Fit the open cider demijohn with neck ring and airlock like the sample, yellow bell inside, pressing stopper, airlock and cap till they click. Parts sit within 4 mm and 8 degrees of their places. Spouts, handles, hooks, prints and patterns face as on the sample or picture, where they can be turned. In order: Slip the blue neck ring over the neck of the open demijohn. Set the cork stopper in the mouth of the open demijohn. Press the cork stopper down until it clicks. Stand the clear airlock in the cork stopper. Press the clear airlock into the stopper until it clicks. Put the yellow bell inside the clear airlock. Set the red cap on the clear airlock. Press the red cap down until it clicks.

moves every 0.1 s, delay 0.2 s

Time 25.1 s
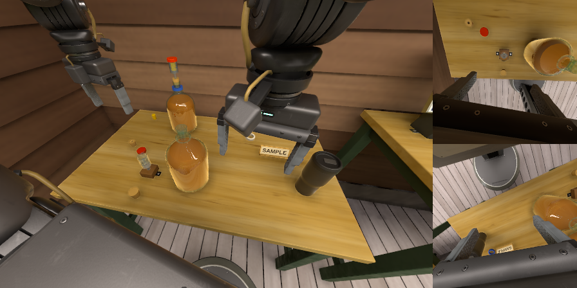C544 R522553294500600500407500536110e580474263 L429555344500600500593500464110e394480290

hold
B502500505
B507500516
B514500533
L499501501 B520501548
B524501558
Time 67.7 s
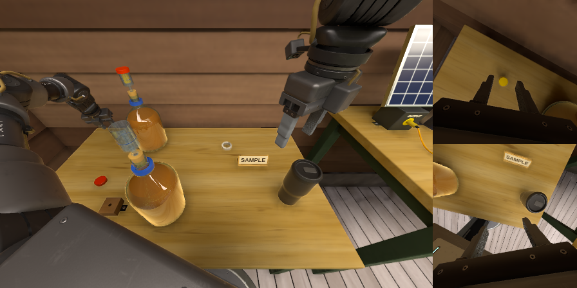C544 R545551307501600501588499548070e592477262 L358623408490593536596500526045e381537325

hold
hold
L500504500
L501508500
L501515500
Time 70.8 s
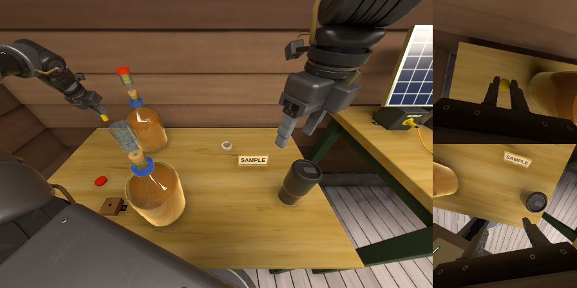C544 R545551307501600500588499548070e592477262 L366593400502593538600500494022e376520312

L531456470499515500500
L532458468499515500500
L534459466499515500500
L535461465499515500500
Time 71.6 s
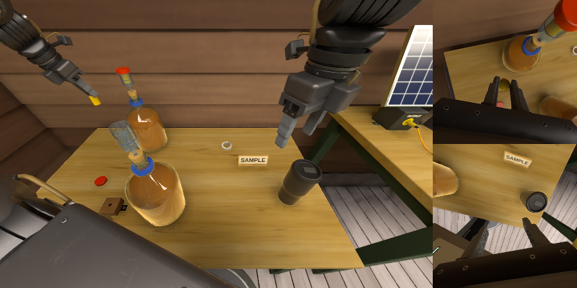C544 R545551307501600501588499548070e592477262 L391559376516593534589501455022e373502291

L541473459499516500500
L541475459499515500500
L542477459499515499500
L542480458499515499500
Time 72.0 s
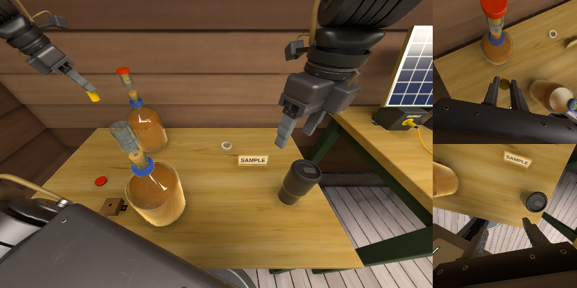C544 R545551307501600501588499548070e592477262 L406548361523593530578501437022e374495279

L543482457499516499500
L543483456499516500500
L543486456499515500500
L544488455499515500500
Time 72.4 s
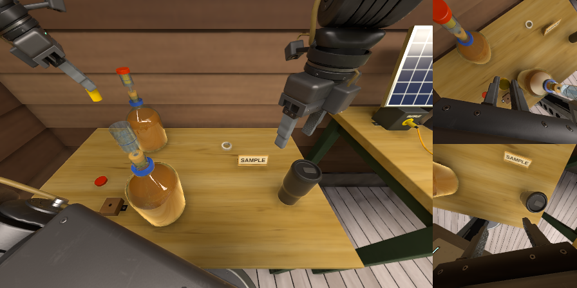C544 R545551307501600501588499548070e592477262 L423539344529593524563500423022e375492271

L545491455499516499500e498503496
L543493455499516499500e498503500
L541496457499515499500
L537497462499513499500
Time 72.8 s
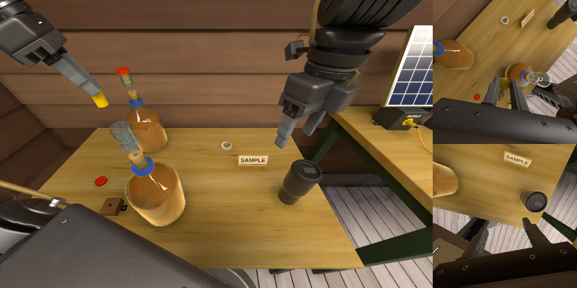C544 R545551307501600501588499548070e592477262 L440534327532593518546501411022e375490267

L528498471499510499500
L519499481499507499500
L510499491
L504500497
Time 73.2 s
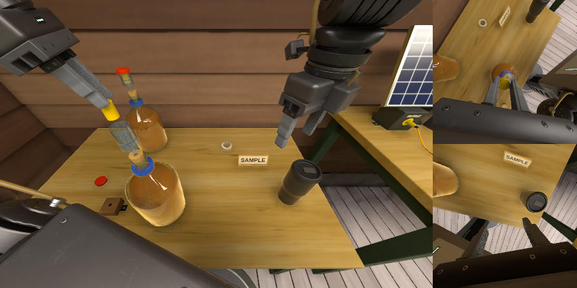C544 R545551307501600501588499548070e592477262 L454533312535593512530500405022e375490266

L501500499500500500500
hold
hold
hold
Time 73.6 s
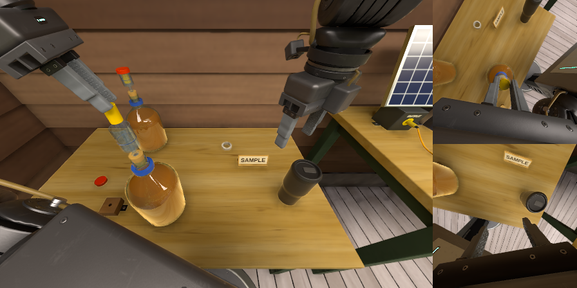C544 R545551307501600501588499548070e592477262 L456533309536593510527500404022e375490267

L500505501
L500510501
L500516500
L500520500
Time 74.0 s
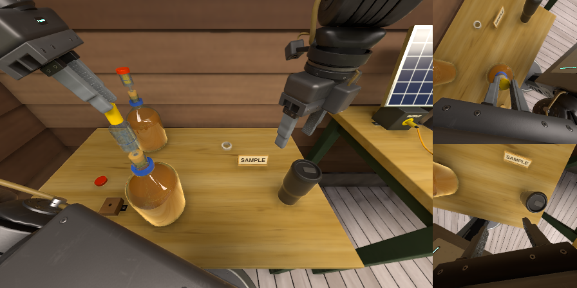C544 R545551307501600501588499548070e592477262 L456533309536593510527500404022e375491267

L500520500
L500516500500500500510
L500509499500500500506
L500504499
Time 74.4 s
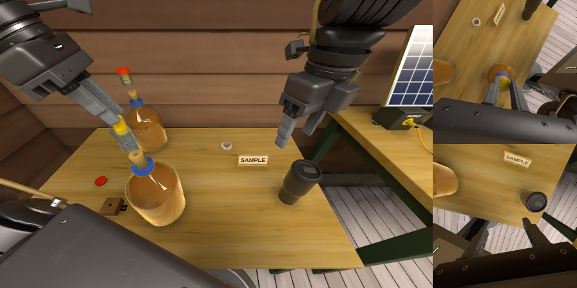C544 R545551307501600501588499548070e592477262 L456541309536593510527500404022e373494270

hold
hold
hold
hold
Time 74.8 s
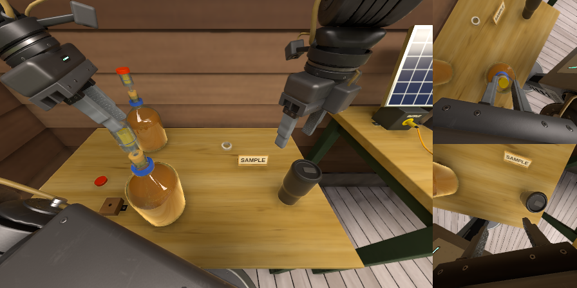C544 R545551307501600501588499548070e592477262 L456543309536593510527500404028e372495271

hold
L500493500
L499487501
L491484503
L480487506500500501540
L464495511
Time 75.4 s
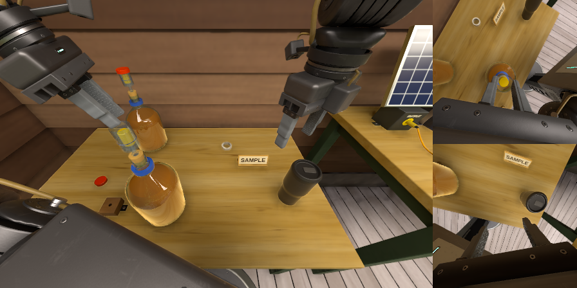C544 R545551307501600501588499548070e592477262 L456540310536593510527500404028e373494270

L453504515499500502500
L447512518499500503500e491511489
L447518518e497502480
L449523517500500503500e500498477
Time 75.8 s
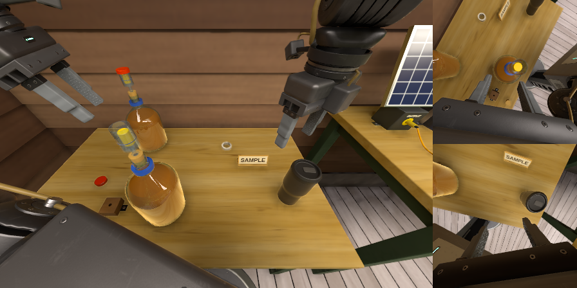C544 R545551307501600501588499548070e592477262 L441539314535593509527499404061e370497266

L450526515500500504500e503495479
L451531515500500504500e500500489
L453535515499500504500e499501495
L455539515e498502499
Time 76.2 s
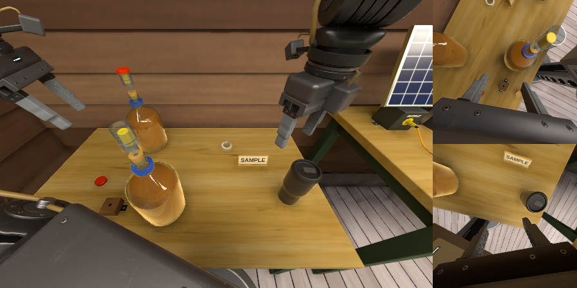C544 R545551307500600501588499548070e592477262 L421548321532594508527500404068e369498259

L458542514500499504500
L461544513500499504500
L464546511
L466548511500500503500
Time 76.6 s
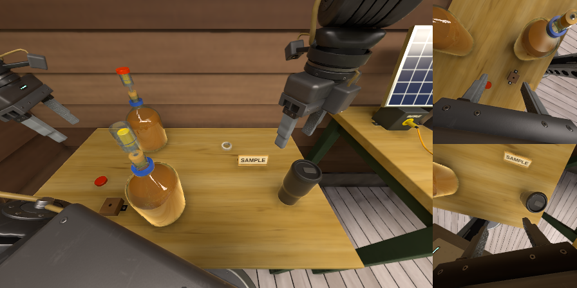C544 R545551307501600501588499548070e592477262 L403564326529595508527500404068e368500258

L469551510500500504500
L472553509499500504500
L475554508499500503500
L479554507500500503500
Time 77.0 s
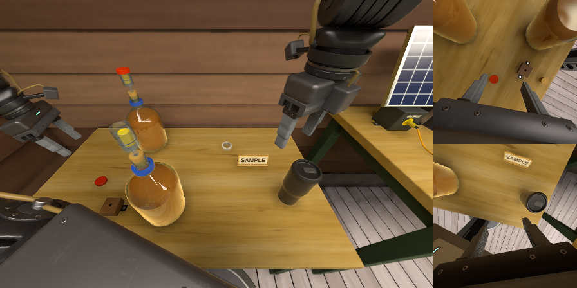C544 R545551307501600501588499548070e592477262 L390583331526596507527500404068e363508263

L481556506500500503500
L485557505500500503500
L488557504500500503500
L492553502500500503500
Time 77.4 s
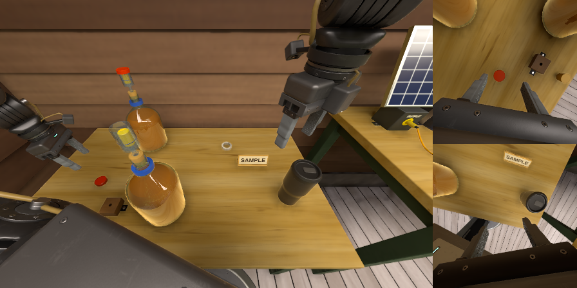C544 R545551307501600501588499548070e592477262 L382605333523597506527500404068e359518269

L494548501499500503500
L496535500
L498522500500500502500
L499510500
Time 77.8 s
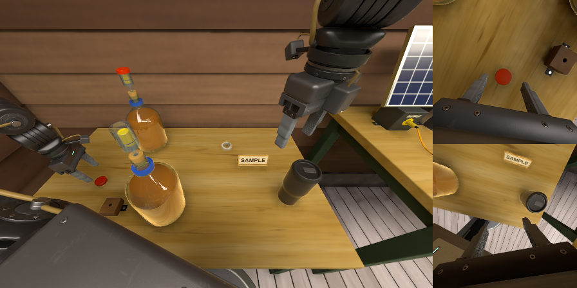C544 R545551307501600501588499548070e592477262 L379625334519598504527499404068e357527276

hold
hold
hold
L501504500
L501510500
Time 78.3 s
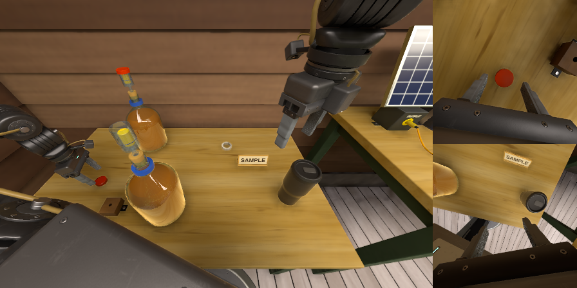C544 R545551307501600501588499548070e592477262 L378629334518598505527500404068e356530278

L500518499
L500522499500499500500
L500520500
L500514500
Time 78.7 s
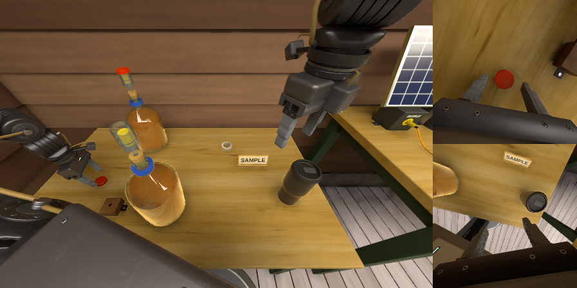C544 R545551307501600501588499548070e592477262 L378633334518598505527500404068e356531279

L500507500
hold
hold
L500500500500500500460
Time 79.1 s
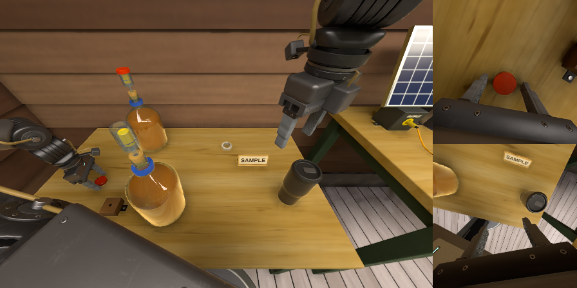C544 R545551307501600501588499548070e592477262 L378639334518598505527500404068e356534281

L500500500500500500460
L500500500500500500460
L501499500500500500460
L501499500500500500460
L500499500500500500490
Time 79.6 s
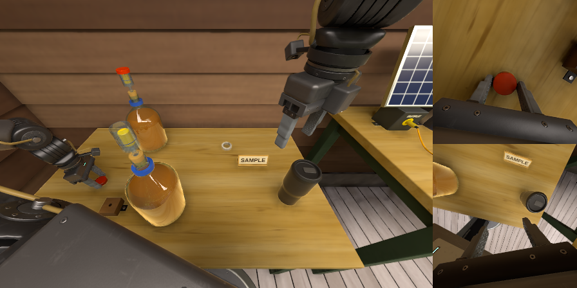C544 R545551307501600501588499548070e592477262 L378640334518598505527500404046e356534281

L500499500500500500490
L500494500500500500490
L501486499
L502472499
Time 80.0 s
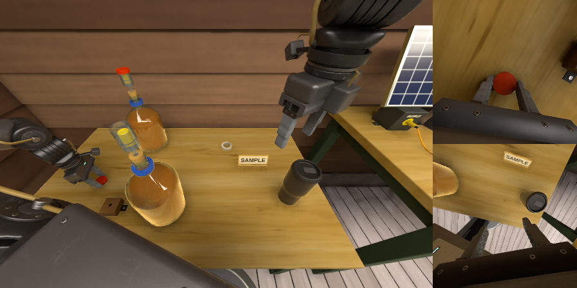C544 R545551307501600501588499548070e592477262 L378639334518598505527500404045e356534281

L503460499
L505450498
L507445497
L511443496
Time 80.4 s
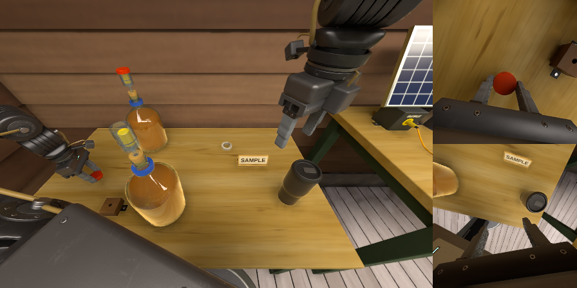C544 R545551307501600501588499548070e592477262 L379627334518598505528500404045e356529278

L514444495
L517445495
L519446494
L522447493e513469487
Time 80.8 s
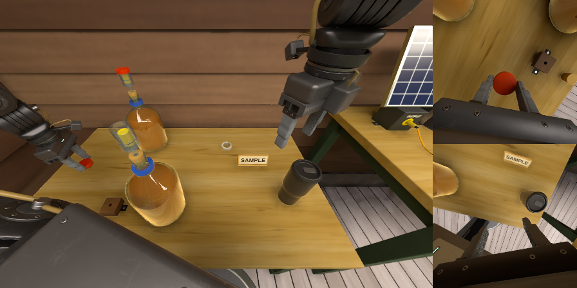C544 R545551307501600501588499548070e592477262 L384604332518598505527500404045e358519271

L524448492e517464487
L528450491e518466487
L531451490e517470487
L533454489e517474488
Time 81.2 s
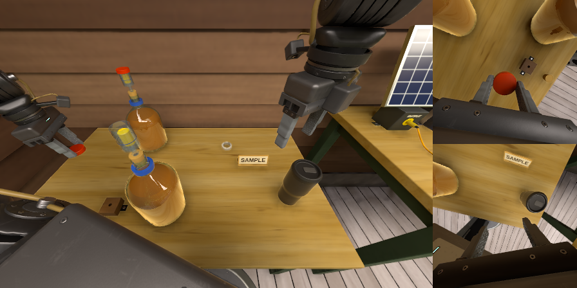C544 R545551307501600501588499548070e592477262 L392583329517598505528500404045e364507266

L535455489e516477490
L537458488e513482492
L540460487
L543463486
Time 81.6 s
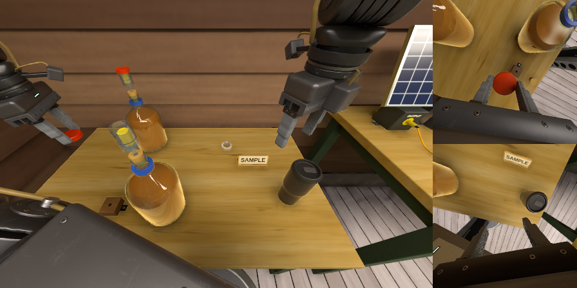C544 R545551307501600501588499548070e592477262 L406564325517598505528500404045e371495261

L545465486e514484496
L547470485e508491504
L549474484e505494509
L551478484e505495515
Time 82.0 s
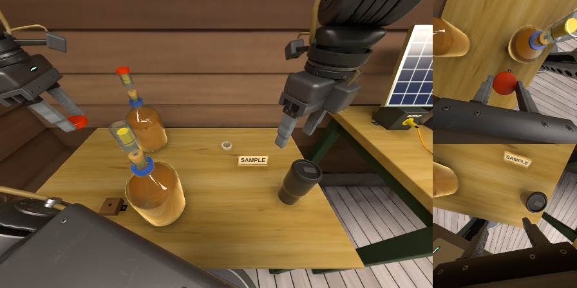C544 R545551307501600501588499548070e592477262 L423549320517598505528500404045e377488259

L552482484e507494518
L550488484
L546493485e509493516
L535496489e505498518
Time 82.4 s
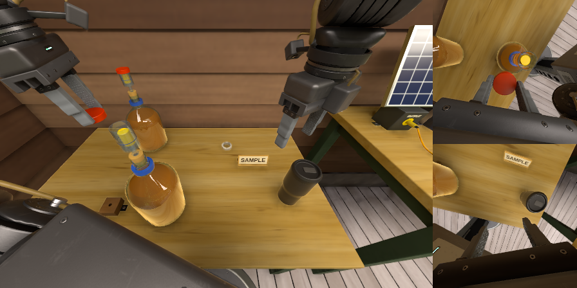C544 R545551307501600501588499548070e592477262 L443541313517598505528501404045e381484264

L522498493e502501515
L510499498e500501508
Le499500502
L501500500500500499500
